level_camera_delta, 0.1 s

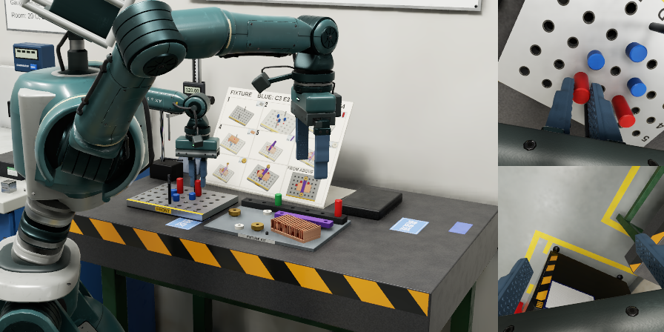R 104 336 1224, 0 100 0, -18 0 98, 110. L -135 596 1959, 0 100 -1, -99 0 16, 17. Base. Camera 659, 0 27 96, 100 0 0

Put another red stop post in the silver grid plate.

L500504500500500500483 B500500500
